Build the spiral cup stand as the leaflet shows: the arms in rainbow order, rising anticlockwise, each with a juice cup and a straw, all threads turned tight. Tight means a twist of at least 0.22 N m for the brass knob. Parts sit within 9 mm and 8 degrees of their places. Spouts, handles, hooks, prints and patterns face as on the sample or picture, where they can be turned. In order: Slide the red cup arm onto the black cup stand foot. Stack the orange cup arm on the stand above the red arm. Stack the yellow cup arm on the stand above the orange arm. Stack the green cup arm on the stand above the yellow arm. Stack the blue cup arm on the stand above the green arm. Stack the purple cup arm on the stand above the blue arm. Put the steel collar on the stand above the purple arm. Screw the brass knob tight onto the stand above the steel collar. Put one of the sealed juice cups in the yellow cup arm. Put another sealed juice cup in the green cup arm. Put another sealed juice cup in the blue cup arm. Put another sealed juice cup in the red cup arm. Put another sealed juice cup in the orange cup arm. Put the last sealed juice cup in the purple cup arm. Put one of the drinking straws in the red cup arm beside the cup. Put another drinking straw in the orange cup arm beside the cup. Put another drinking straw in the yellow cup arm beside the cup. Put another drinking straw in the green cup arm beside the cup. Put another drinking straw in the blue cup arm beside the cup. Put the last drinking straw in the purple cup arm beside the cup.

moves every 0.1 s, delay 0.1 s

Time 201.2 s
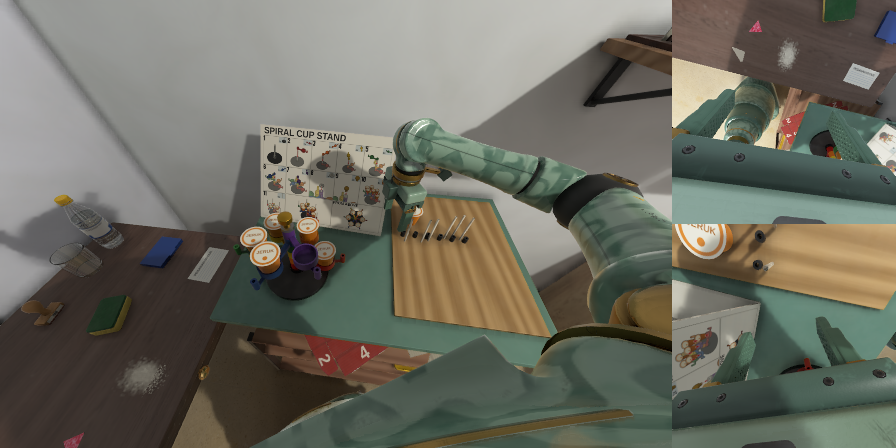C548 R543609354499600500527500404073e601560313 L382561268500600500511500599110e366531203

R543506545
R538508546
R528516540501499500500
R520523531
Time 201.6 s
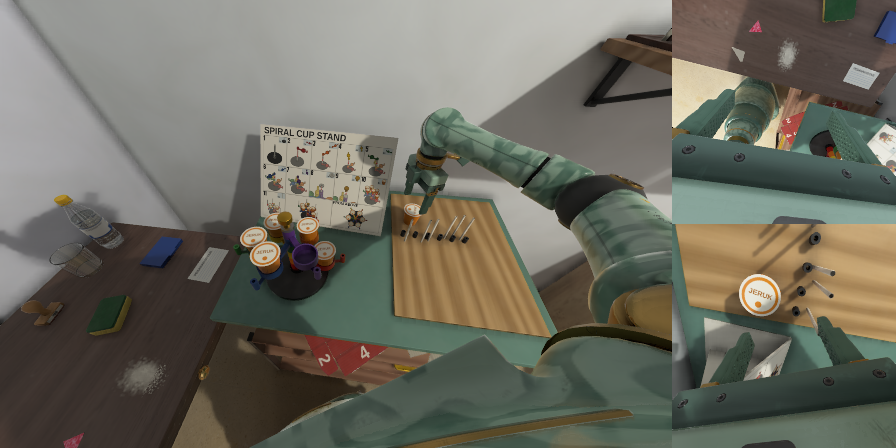C548 R561612372499600499527499404076e602560312 L382561268500600500511500599110e366531203

R511526518
R504523508
R500514501
R499505500
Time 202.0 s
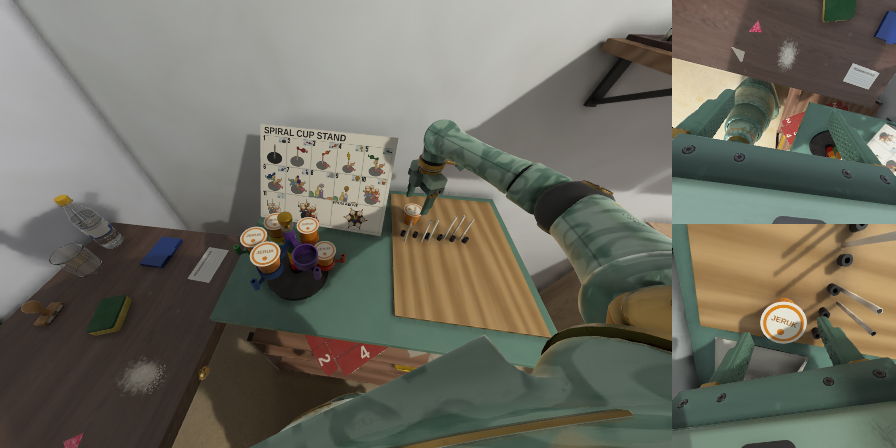C548 R565622379499600499528500404076e597564314 L382561268500600500511500599110e366531203

hold
hold
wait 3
R499499499
hold
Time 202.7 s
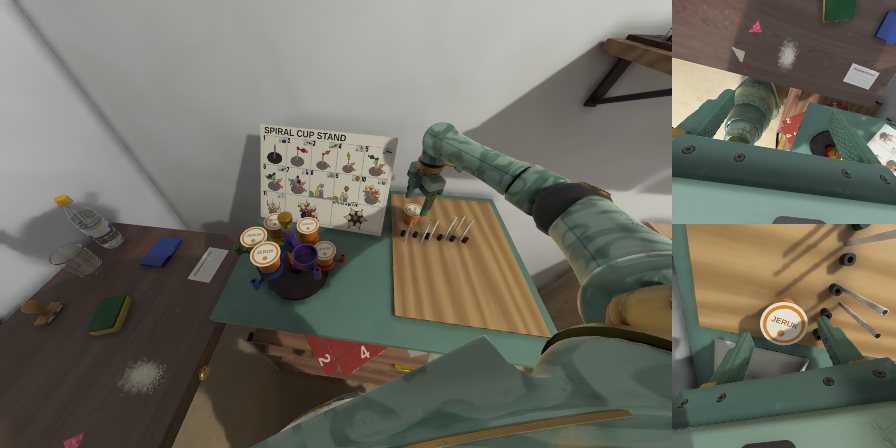C548 R565622379499600500528500404076e596564314 L382561268500600500511500599110e366531203

hold
hold
R500509500
R501518500
R501522500
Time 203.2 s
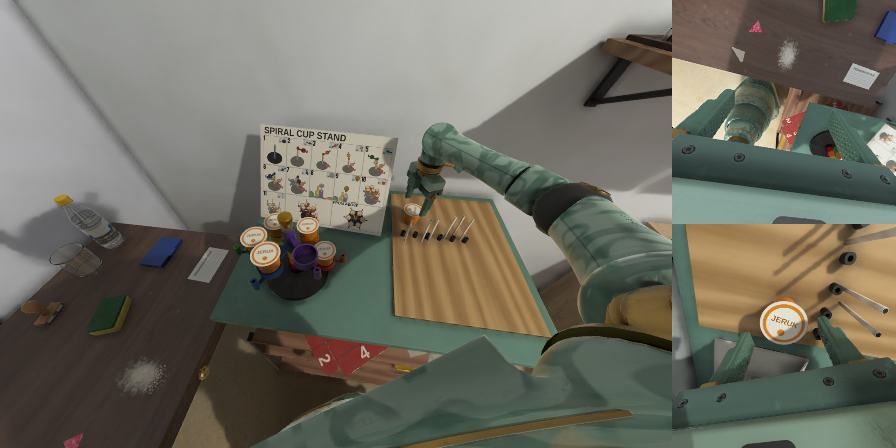C548 R564624379499600500527500404076e596565314 L382561268500600500511500599110e366531203

R500518500
R499511499
hold
R500500500
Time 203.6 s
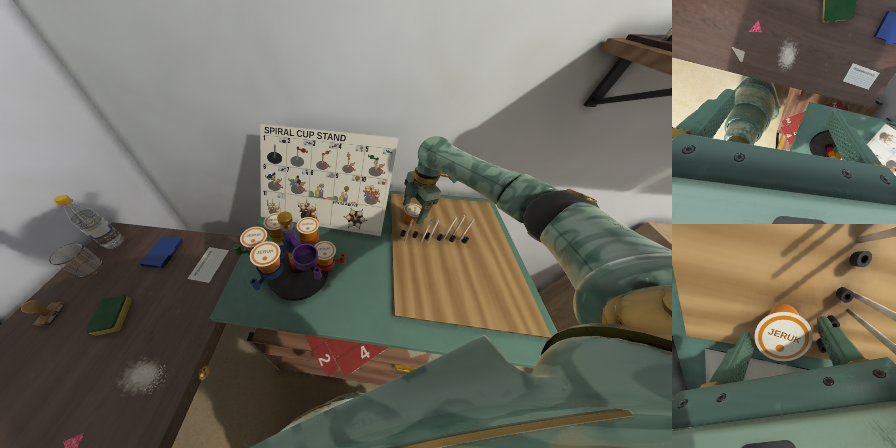C548 R564631379499600500527500404076e594568313 L382561268500600500511500599110e366531203

R500500500500500500482
hold
hold
R500499500500500500496
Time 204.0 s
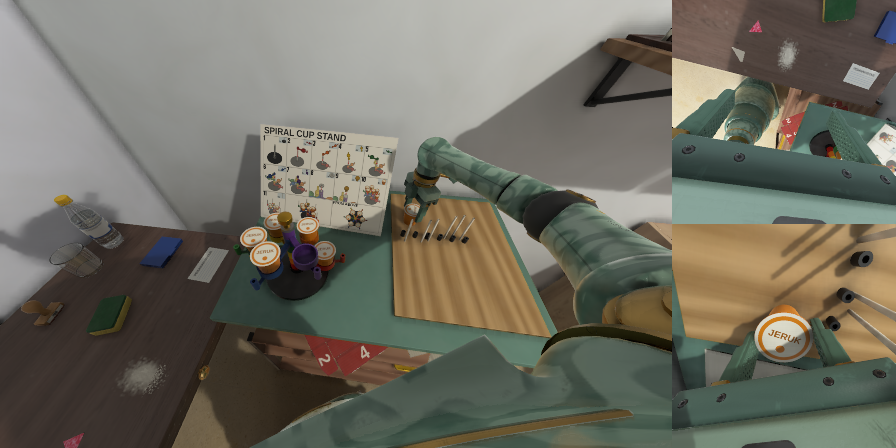C548 R564631379499600500527500404060e594568313 L382561268500600500511500599110e366531203

R500499500500500500496
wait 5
R500487499
R499473498
R497457494500496500500
R491448488500492500500
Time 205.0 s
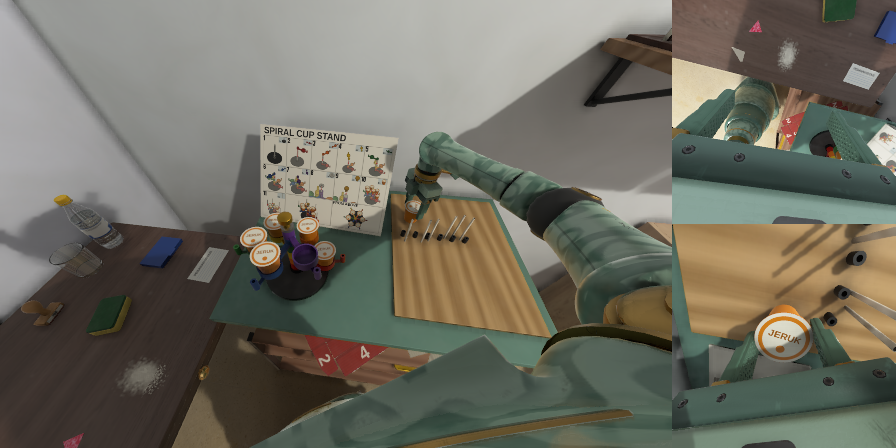C548 R564626379499600500527500404060e596566313 L382561268500600500511500599110e366531203

R483446479500485500500
R475451470499478500500
R467461462499472500500
R461470457499468500500
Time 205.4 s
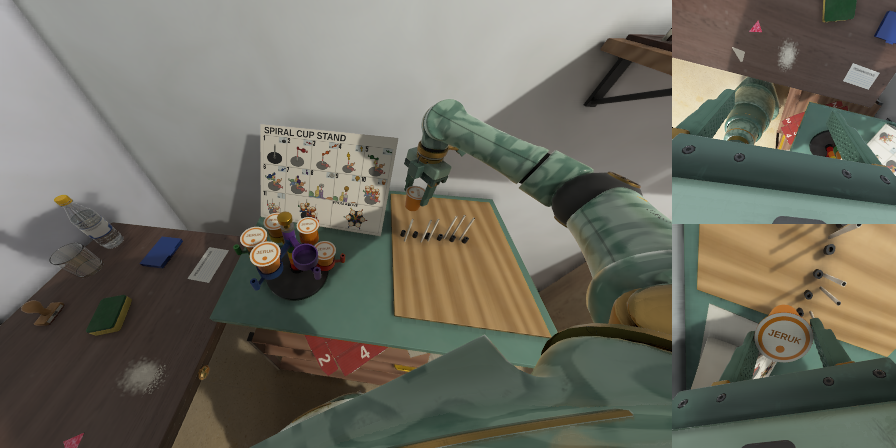C548 R558606371500600501547501412060e601558313 L382561268500600500511500599110e366531203

R458478455499466500500
R455482456499465500500
R453483457499464500500
R451483458499464500500
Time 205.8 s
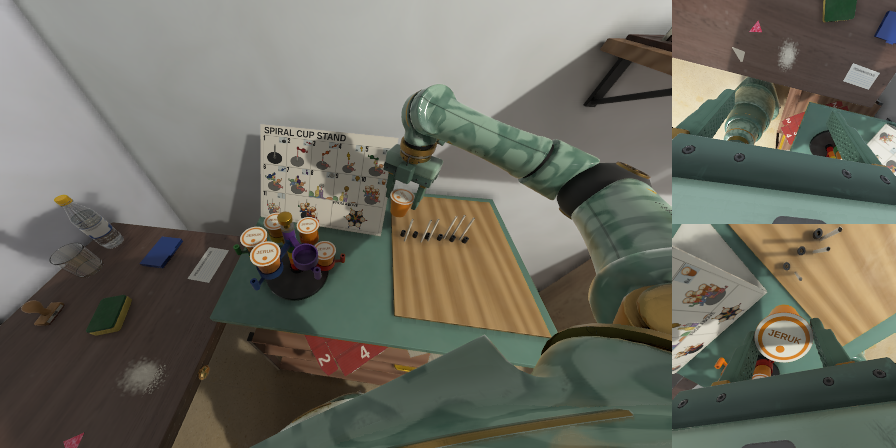C548 R541595353500600501582500443060e600555315 L382561268500600500511500599110e366531203

R450483459499464500500
R449483461499464500500
R448483462499464500500e455497519
R448483464499464501500e452490518
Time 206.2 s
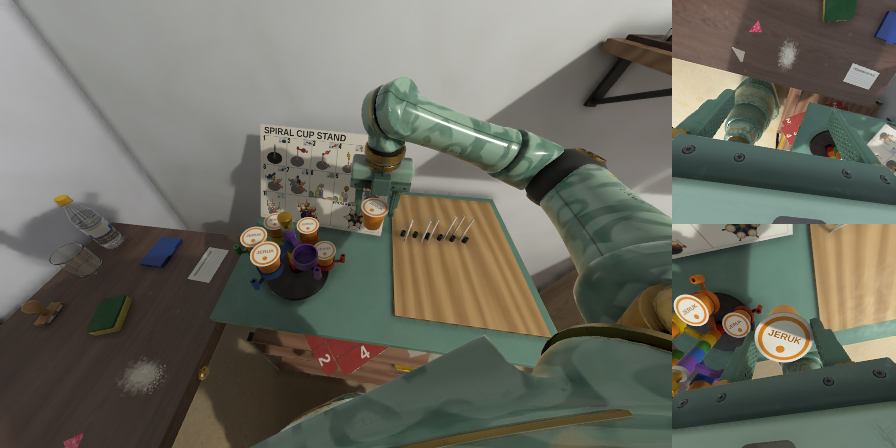C548 R520589337501600500600499491060e588553322 L382561268500600500511500599110e366531203

R448484467499465501500e450487515
R449486470500467500500e449485512
R452492473500470501500e450492507
R457498477500473501500e455501502
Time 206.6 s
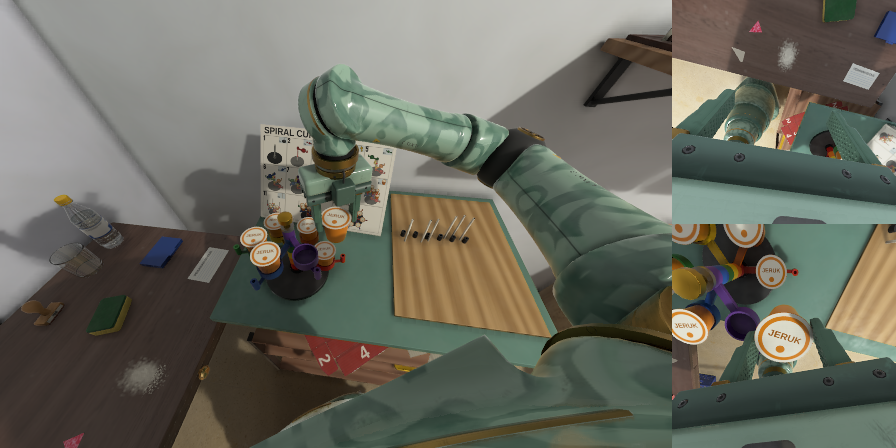C548 R499582323501600500592499540060e567548328 L382561268500600500511500599110e366531203

R471507485500482501500
R484513492500491501500
R495511497
R499504500500499500500
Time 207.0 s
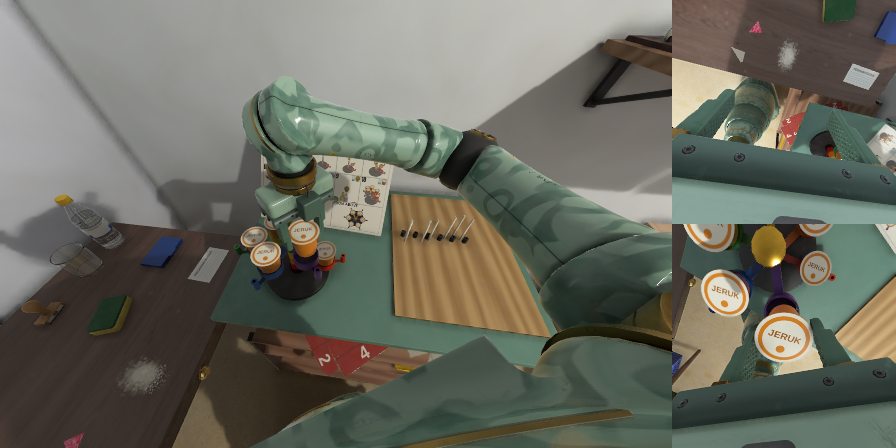C548 R486585317500600500577500564060e553551329 L382561268500600500511500599110e366531203

hold
hold
R500504500
R501510500
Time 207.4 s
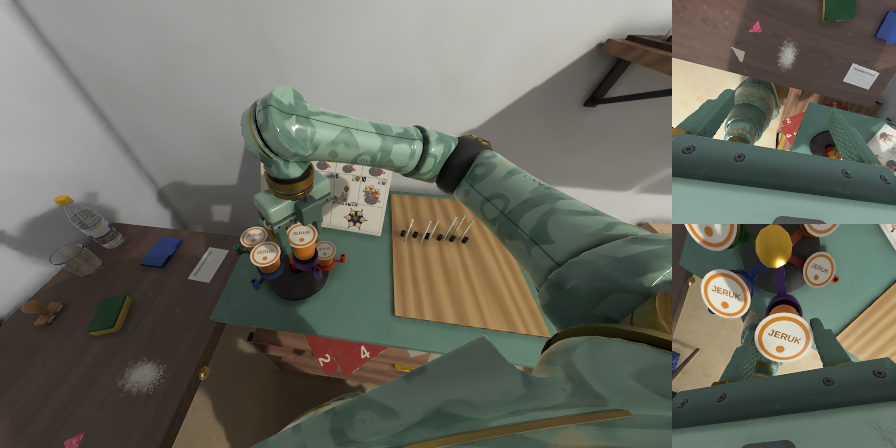C548 R485586317500600500576500565060e553552328 L382561268500600500511500599110e366531203

R501512500
R500511499
R500509500
R500507499
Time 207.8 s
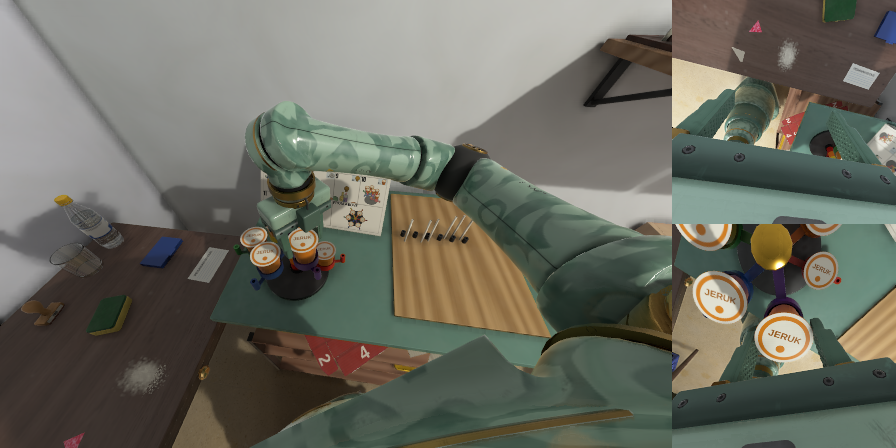C548 R485591317500600500576500565060e553556328 L382561268500600500511500599110e366531203

R500503500
hold
hold
hold
R501500499500500500513
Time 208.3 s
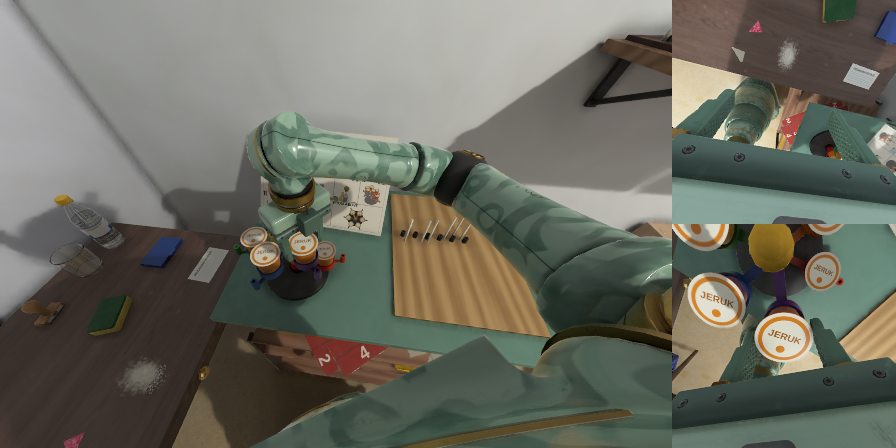C548 R485593317500600500576500565060e553558327 L382561268500600500511500599110e366531203

hold
hold
hold
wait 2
R500487500
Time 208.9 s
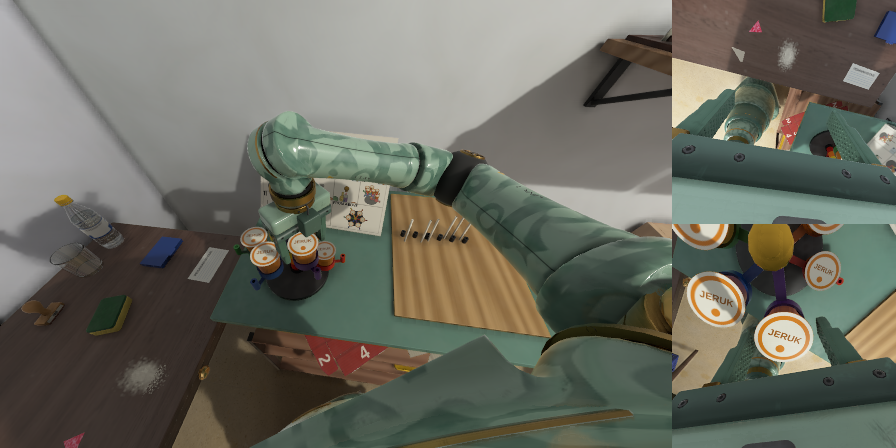C548 R485593317500600500576500565073e553558327 L382561268500600500511500599110e366531203

R503475501500502500500
R516469507500510500500
R532472514500519500496e533474504
R547486521500528500500e550485499
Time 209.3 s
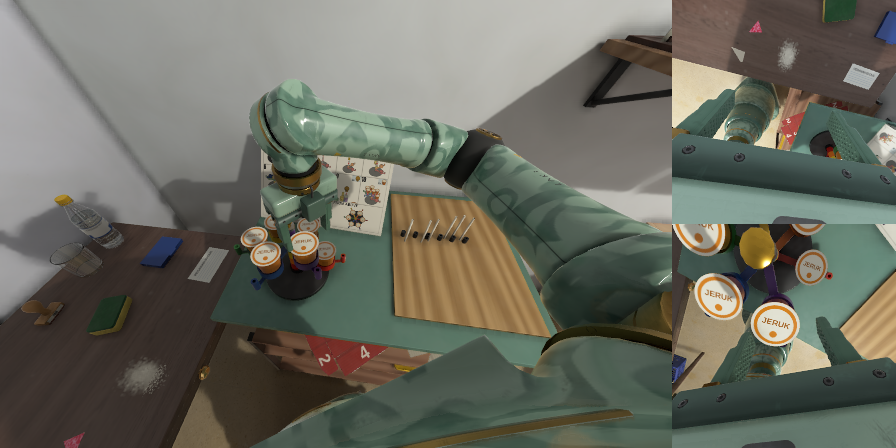C548 R490583319500600500582500557072e556550329 L382561268500600500511500599110e366531203

R556502524500533500493e560496493
R560512525500535500500e562502487
R559514525500536500494e562505481
R559515525500536500500
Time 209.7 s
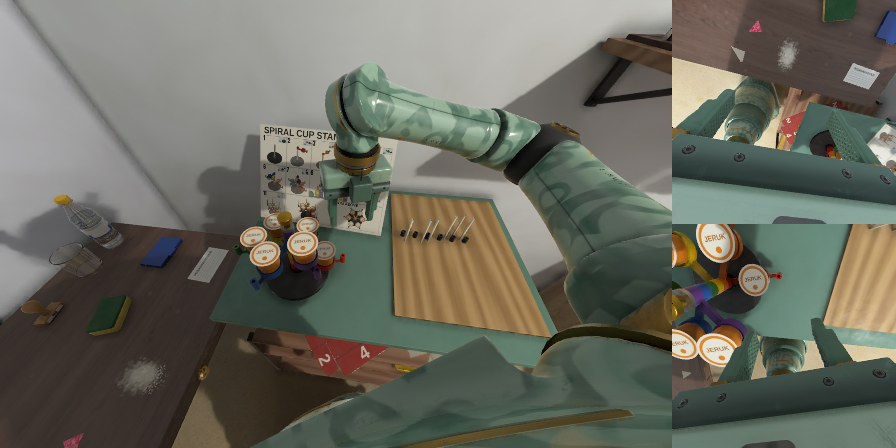C548 R512584328500600500599500513056e579547326 L382561268500600500511500599110e366531203

R559516525500535499494
R560516525500535499500
R559516526500536499493
R559516526500536500500
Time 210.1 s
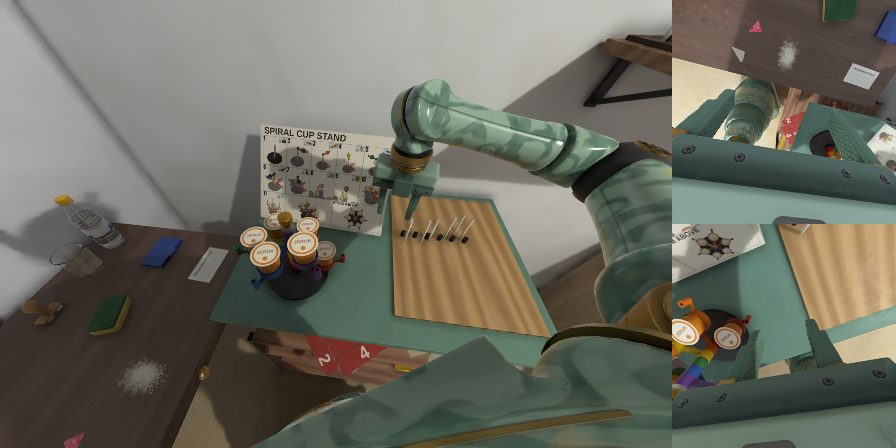C548 R537591339500600500592500462043e601548315 L382561268500600500511500599110e366531203

R559515526500535500494
R559515525500535499500
R558515525500535499494
R556516524501533499500
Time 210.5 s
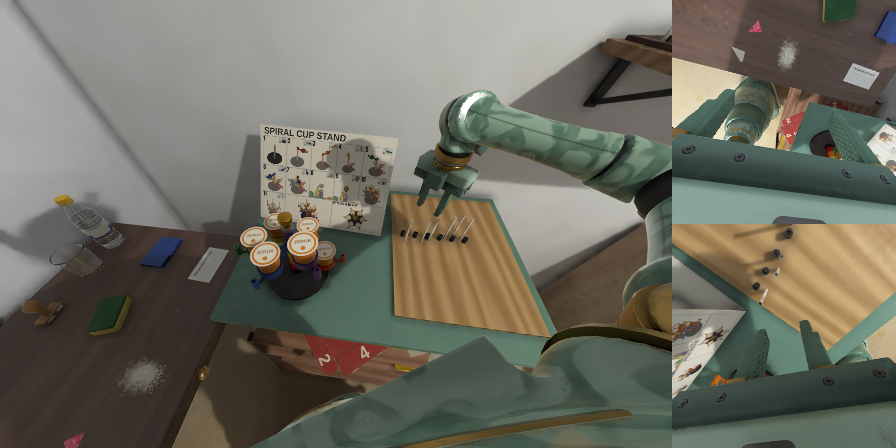C548 R562597349500600499561500421031e615547303 L382561268500600500511500599110e366531203

R553517522501531500494
R547520519501528500500
R539521517500524499495
R525522511500515499500
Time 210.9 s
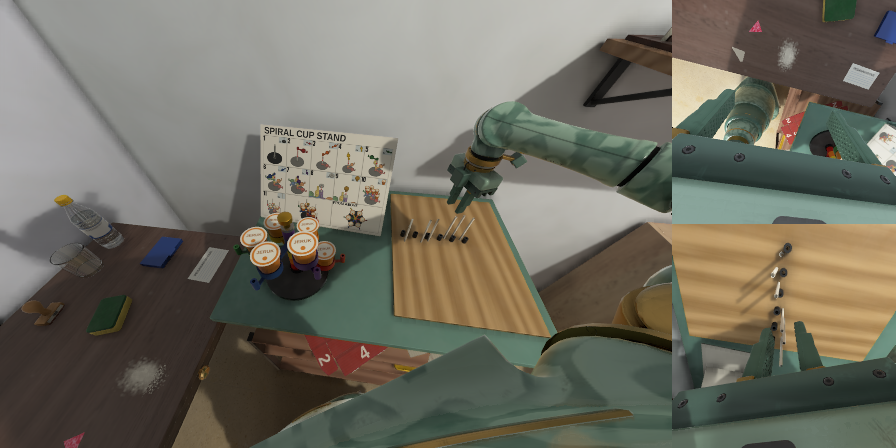C548 R581604357499600500526500403025e620546297 L382561268500600500511500599110e366531203

R512521506501508500500
R504513502
hold
R499500499
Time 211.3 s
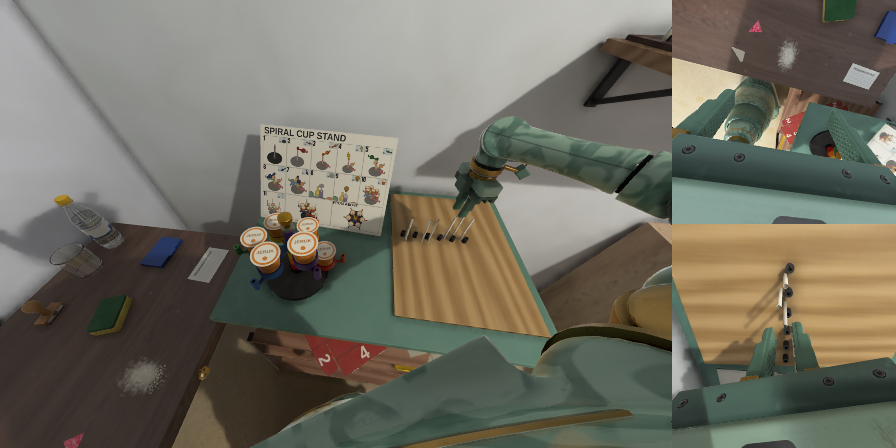C548 R588612360499600500510500401020e620547296 L382561268500600500511500599110e366531203

R499500499
R500502499
R499509499499500500500
R499516499
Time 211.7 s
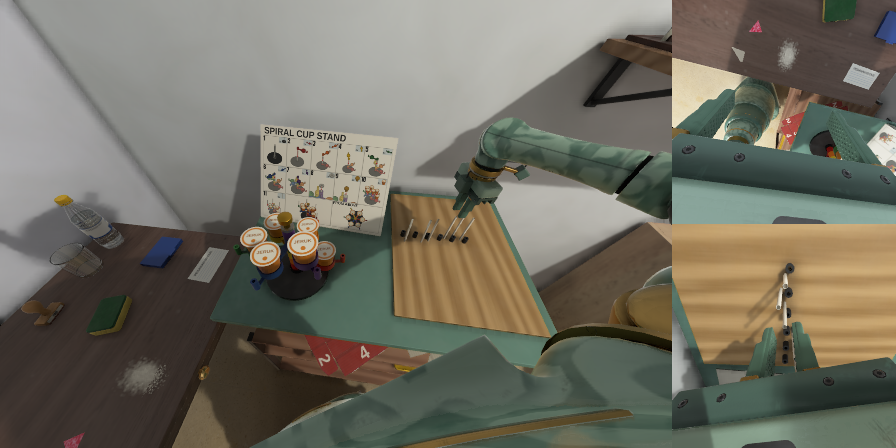C548 R588613360500600501511501401020e620547296 L382561268500600500511500599110e366531203

R499520499
R500518500
R500511499
R500504500
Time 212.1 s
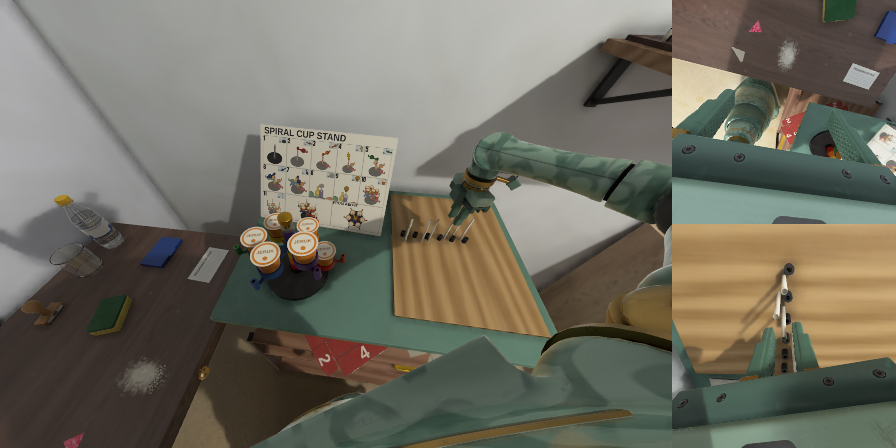C548 R588620360500600499510499401020e619549297 L382561268500600500511500599110e366531203

hold
R500499500500500500487
hold
hold
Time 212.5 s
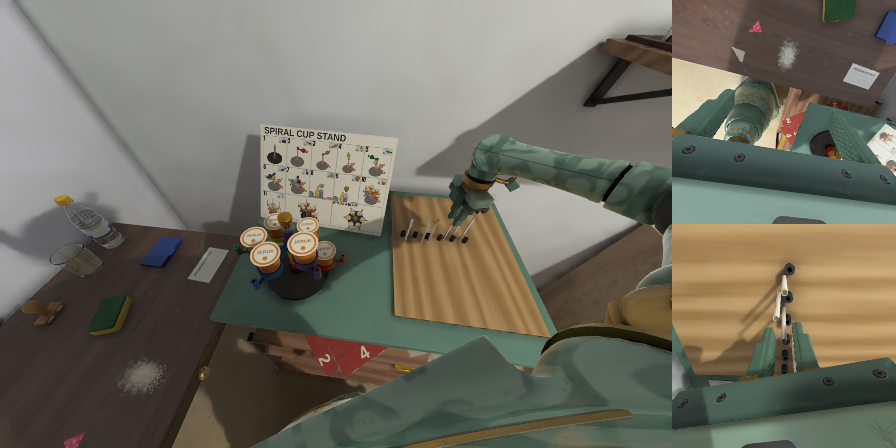C548 R588621360500600500510500401007e619550297 L382561268500600500511500599110e366531203

R500500499
hold
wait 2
R500489500
R499477499
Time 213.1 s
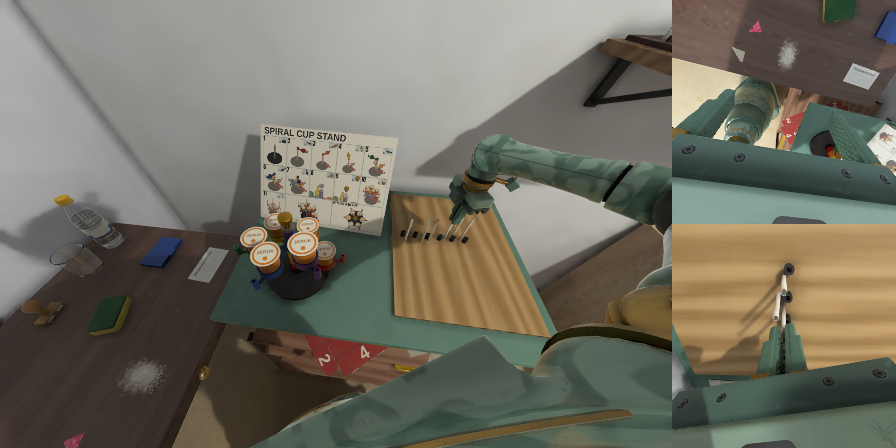C548 R588621360500600500510500401005e619550297 L382561268500600500511500599110e366531203

R493464493
R485460485
R472468475
R461480467
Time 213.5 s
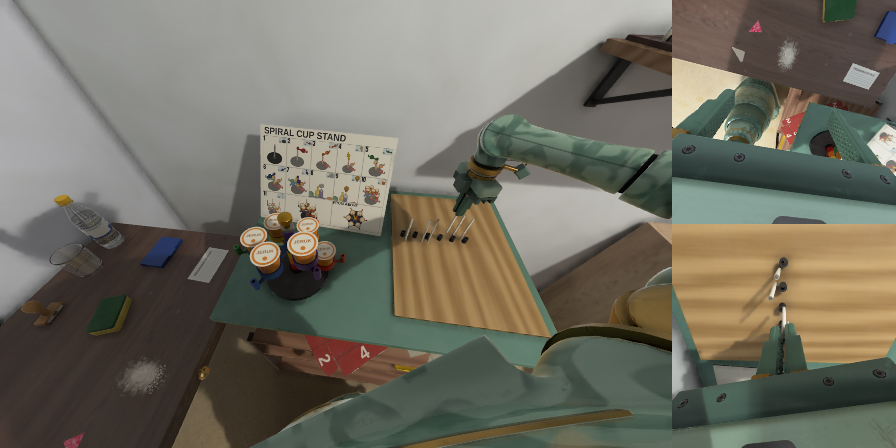C548 R585608357500600500511500401005e621546295 L382561268500600500511500599110e366531203

R452490464
R448494465
R445497469
R444497474
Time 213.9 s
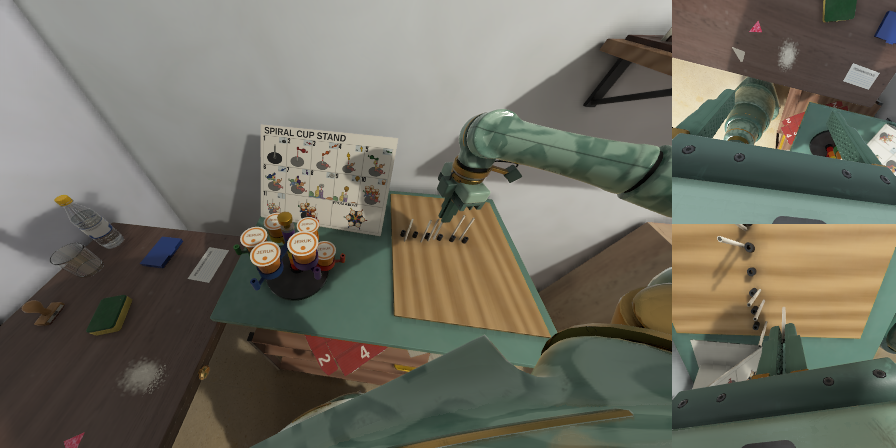C548 R566602344500600500511500401005e621545296 L382561268500600500511500599110e366531203

R442497479e471510531
R440497484
R440498490
R440499494
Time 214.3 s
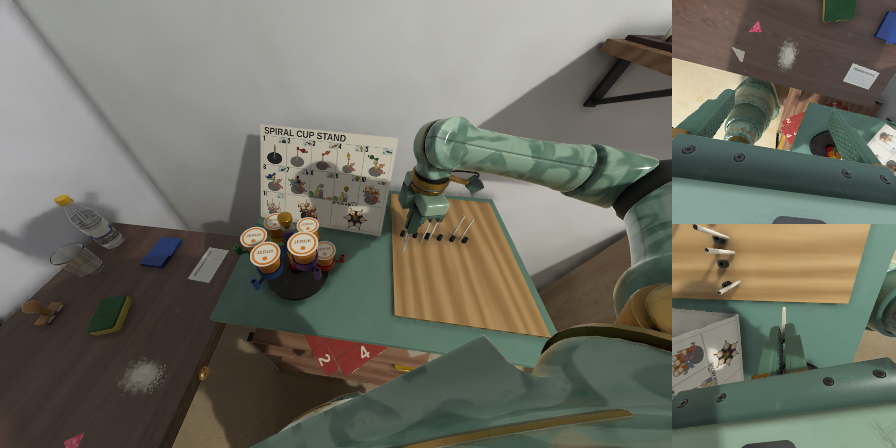C548 R542601335500600500510500401005e609550309 L382561268500600500511500599110e366531203

R443499499
R446501502
R452505505
R460510506
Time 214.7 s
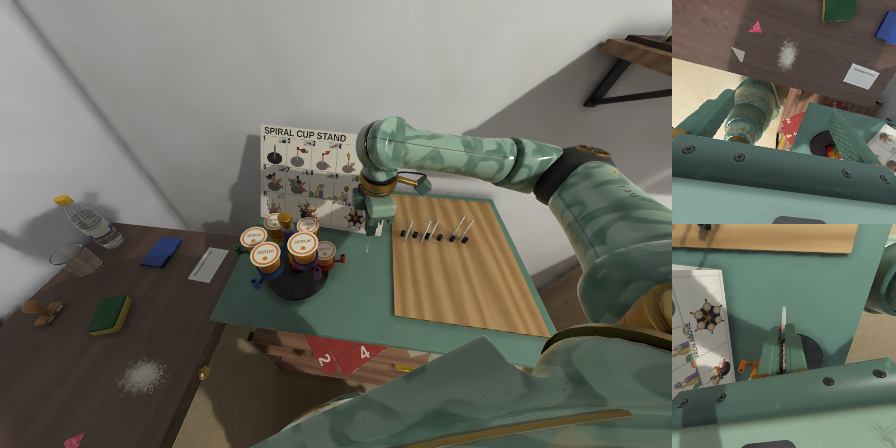C548 R519601334500600499511499401005e589553321 L382561268500600500511500599110e366531203

R473514505
R487516503
R496511501
hold
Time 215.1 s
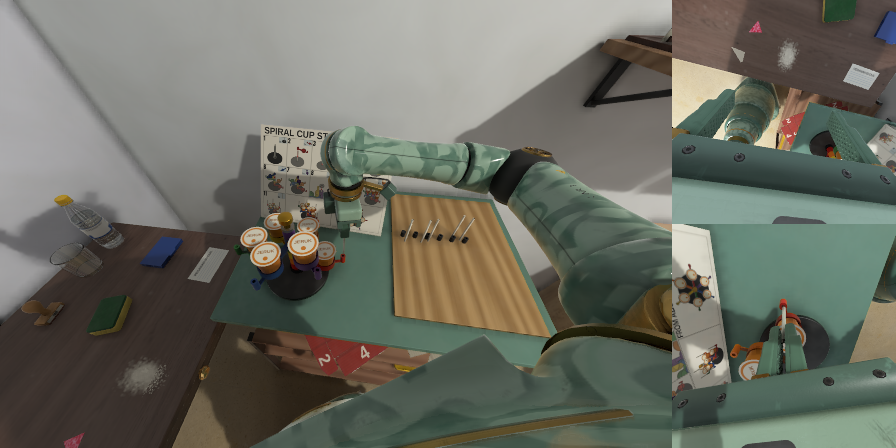C548 R506607337501600499511499401005e577557325 L382561268500600500511500599110e366531203

hold
hold
R501501500
R501503501
R501505501
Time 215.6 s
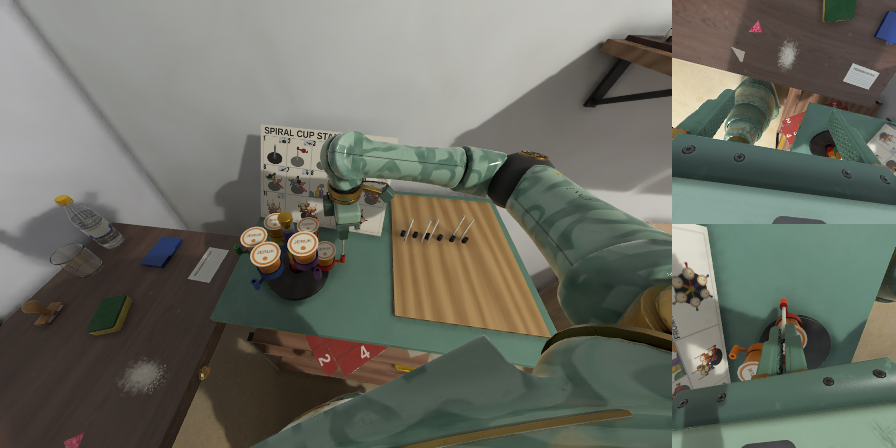C548 R506608337500600500511500401005e577557325 L382561268500600500511500599110e366531203

R500506500
R500506499
R500505500
R500505500
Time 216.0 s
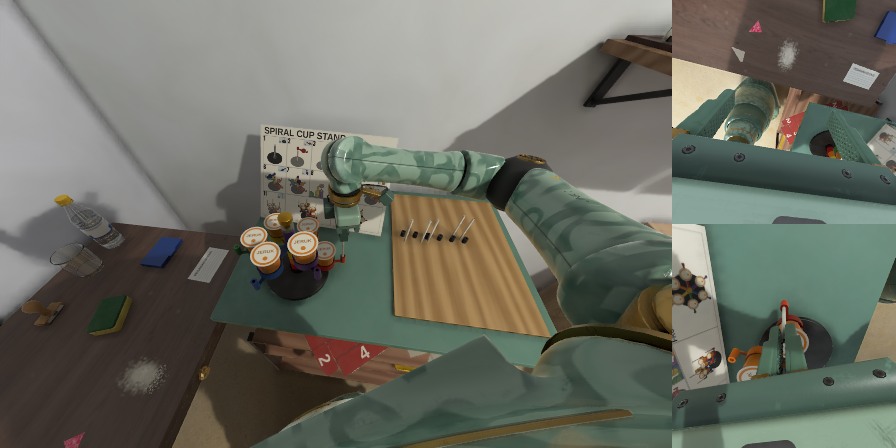C548 R506610337500600499511499401005e577559324 L382561268500600500511500599110e366531203

R500505499
R500505499
R500500500
hold
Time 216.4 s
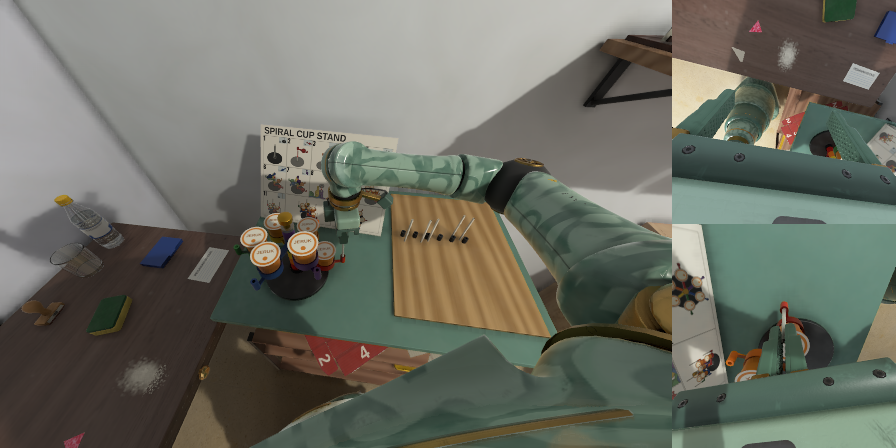C548 R506613337500600499511499401005e577560324 L382561268500600500511500599110e366531203

hold
R501499499
hold
hold
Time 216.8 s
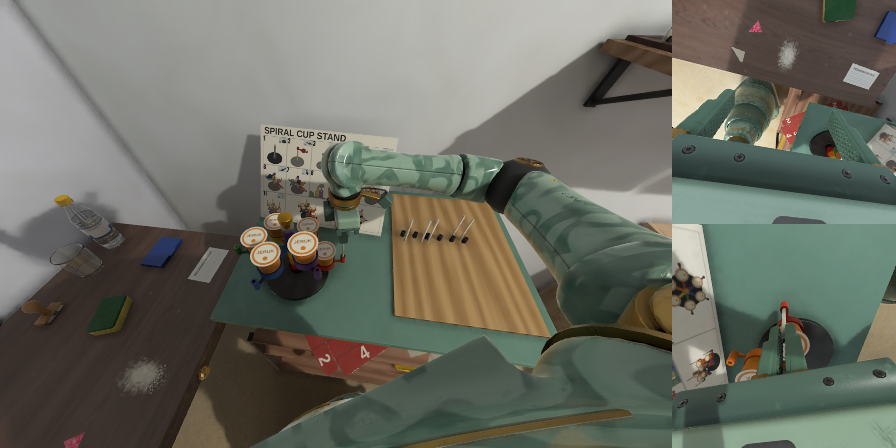C548 R506612337500600500511500401005e577560324 L382561268500600500511500599110e366531203

R500500500
R500501500
R500503500
R500504500
R500504499
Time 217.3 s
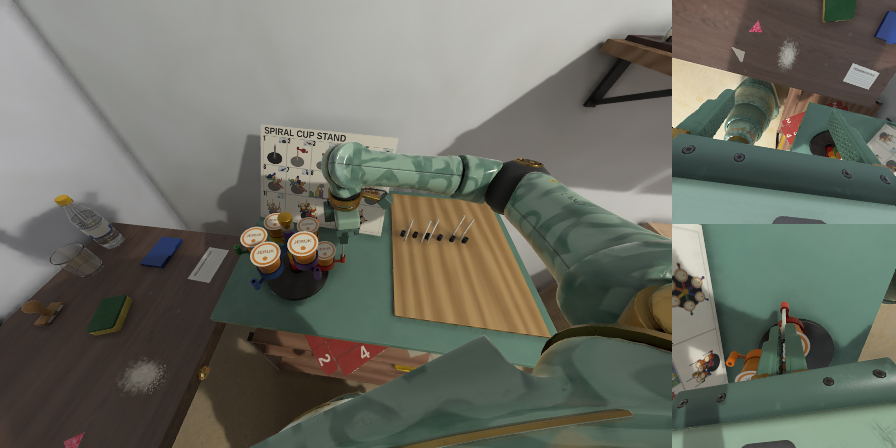C548 R506613337500600500511500401005e577560324 L382561268500600500511500599110e366531203

R500504499
R500504499
R500503500
hold
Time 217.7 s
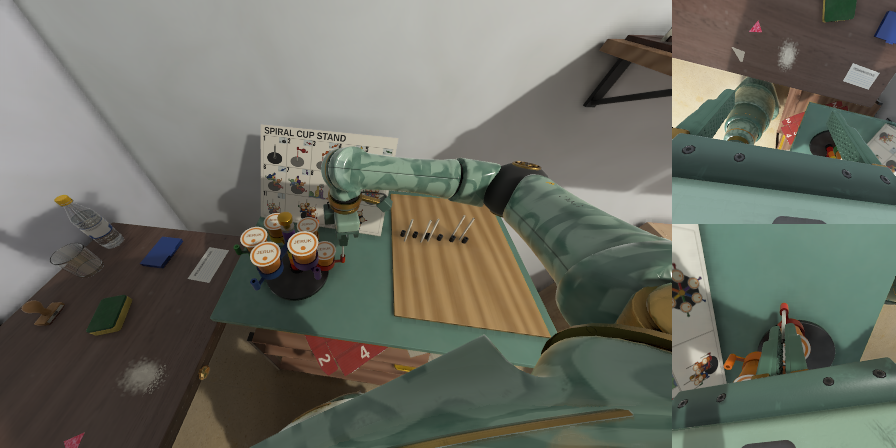C548 R506615337500600499511499401005e577562324 L382561268500600500511500599110e366531203

hold
R500500500500500500512
hold
hold
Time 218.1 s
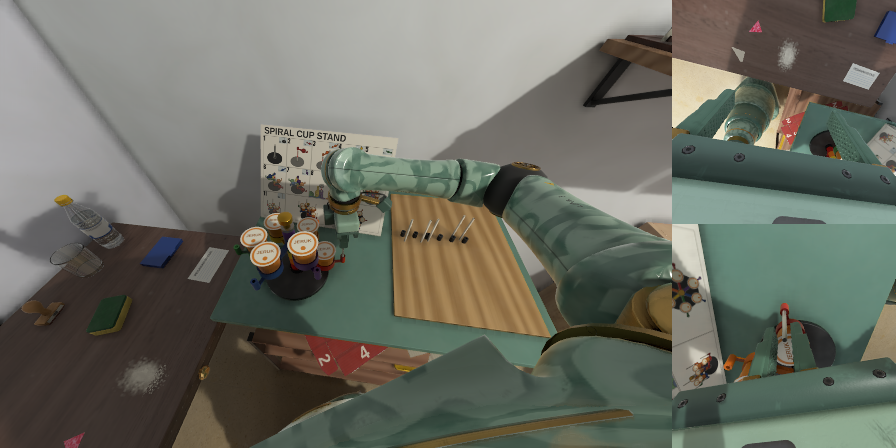C548 R506615337500600499511499401017e577562324 L382561268500600500511500599110e366531203

hold
hold
R501488499
R504476500
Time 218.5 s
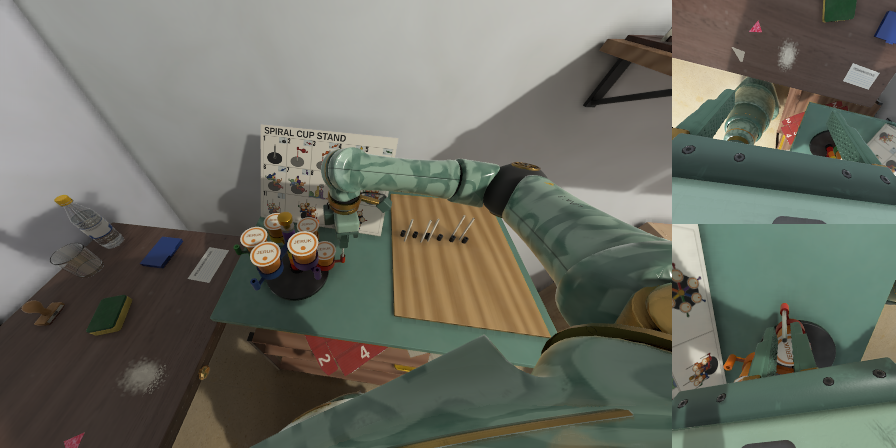C548 R506615337500600499511499401017e577562324 L382561268500600500511500599110e366531203

R518470505
R535472511
R550482516
R558492518
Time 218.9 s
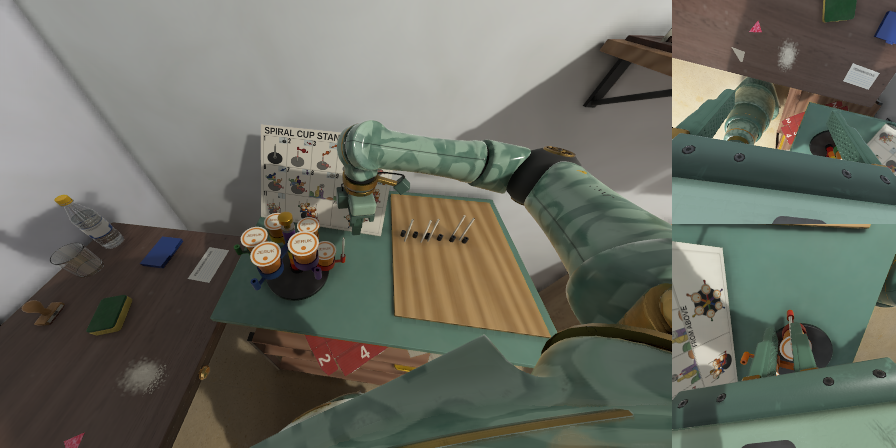C548 R516603340500600500511500401017e583555323 L382561268500600500511500599110e366531203

R560499518
R560501519
R560503519
R560504518500500499503
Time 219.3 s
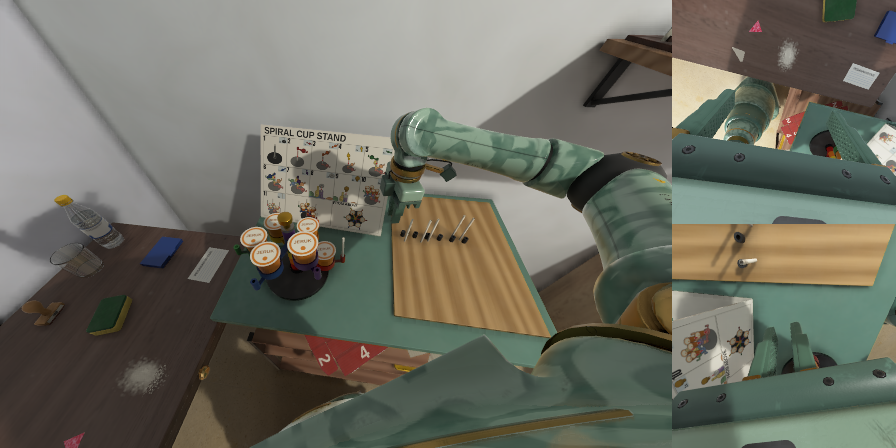C548 R541603348499600499511500401017e602552314 L382561268500600500511500599110e366531203

R558504518
R555505517
R549509515
R542513513
